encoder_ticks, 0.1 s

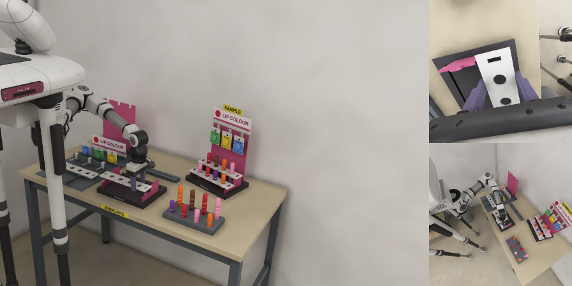R joints -30 97 106 132 95 74 -12, 531 -192 77, 0 1 -100, -100 0 0, 53. Torso joints 675. Base. Camera -721 -1113 948, 84 38 -39, 44 -89 8
1704,3151,3253,3552,3134,2888,1915,53,675,0,0,2048

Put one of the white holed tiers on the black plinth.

1707,3143,3269,3549,3153,2880,1911,44,675,0,0,2048
